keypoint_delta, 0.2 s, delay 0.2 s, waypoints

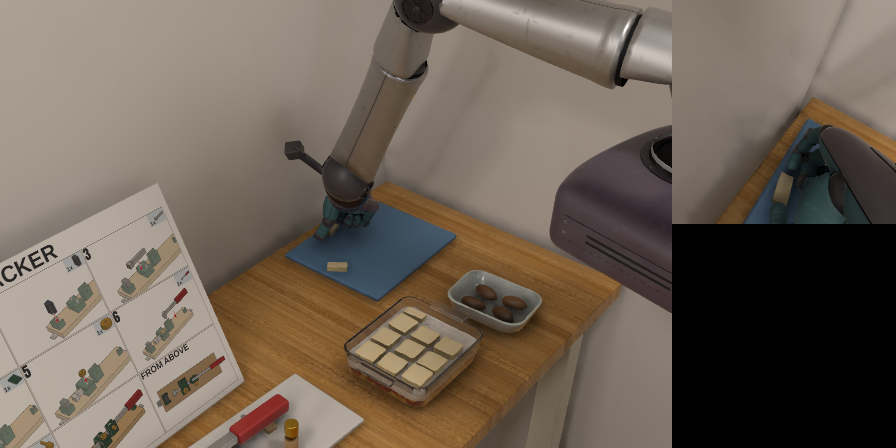R 15 920 1382, -31 94 16, 46 0 89, 23, tips 17 21 106, 17 73 107, 6 44 74, -10 40 66, -21 39 59. Camera 935, 2 55 83, 100 -3 0

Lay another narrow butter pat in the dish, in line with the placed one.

R501505501500500501495501494t499501500i500499500m500500500r500500500l500500500
